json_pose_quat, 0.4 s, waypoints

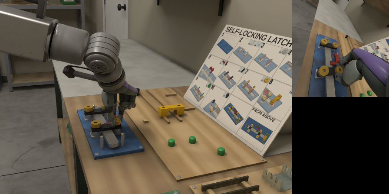R 377 547 45, 0 -1 -100, -49 87 0, 17, tips 13 31 121, 24 62 123, 6 65 123, -8 29 72, -16 30 62. Base. Camera 919 89 376, -64 68 -35, 72 69 3
{"arm": {"position": [0.377, 0.547, 0.045], "rotation": [0.002, 0.255, -0.967, 0.002], "gripper": 0.017, "thumb": [0.013, 0.031, 0.121], "index": [0.024, 0.062, 0.123], "middle": [0.006, 0.065, 0.123], "ring": [-0.008, 0.029, 0.072], "little": [-0.016, 0.030, 0.062]}, "base": [0.000, 0.000, 0.000]}

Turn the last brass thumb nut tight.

{"arm": {"position": [0.377, 0.548, 0.046], "rotation": [-0.001, 0.091, -0.996, 0.004], "gripper": 0.002, "thumb": [0.019, 0.059, 0.108], "index": [0.022, 0.047, 0.119], "middle": [0.006, 0.048, 0.116], "ring": [-0.008, 0.028, 0.066], "little": [-0.017, 0.031, 0.058]}}
